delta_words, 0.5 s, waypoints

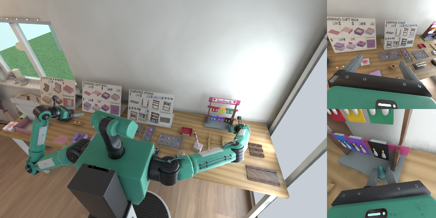R 550 1054 987, -22 59 78, 96 -1 29, 25. L -606 728 842, 47 53 70, 83 0 -56, 110. Base. Camera 1096, -1 65 76, 100 2 0

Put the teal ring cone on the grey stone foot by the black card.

R down 5 tipaway 0 close 4 L near 1 tipright 1 B500500500
